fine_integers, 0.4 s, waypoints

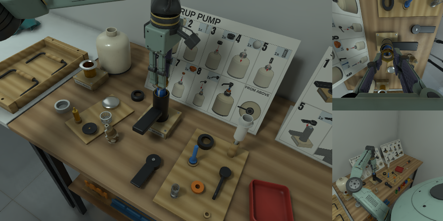R 780 -129 194, -1 -1 -100, -99 -13 1, 29. Camera 384 -428 589, 56 39 -73, 62 -78 5
77979,-12914,19385,23500,-20699,-40,2921

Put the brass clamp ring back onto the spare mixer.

78112,-12895,18008,23702,-20583,68,44
